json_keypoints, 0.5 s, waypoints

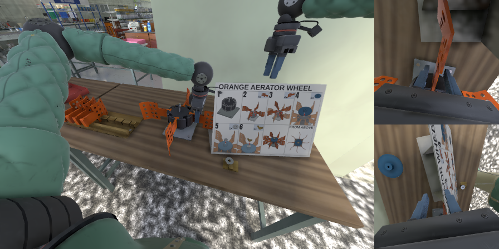R 709 -147 298, -14 -4 -99, -96 -25 15, 40. L 617 108 95, 1 1 -100, -100 0 -1, 36. Base. Camera 143 24 475, 72 21 -66, 28 -96 0
{"right": {"points": [726.3, -142.9, 417.0, 737.6, -140.1, 293.9, 680.3, -154.8, 302.8]}, "left": {"points": [616.2, 107.5, 215.0, 588.9, 108.2, 94.8, 645.0, 108.4, 95.2]}, "base": [0.0, 0.0, 0.000]}

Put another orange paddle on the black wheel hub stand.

{"right": {"points": [726.4, -142.8, 417.0, 737.7, -140.0, 293.9, 680.4, -154.7, 302.8]}, "left": {"points": [616.6, 111.0, 253.7, 589.2, 111.3, 133.6, 645.2, 112.0, 133.9]}, "base": [0.1, -0.1, 0.000]}
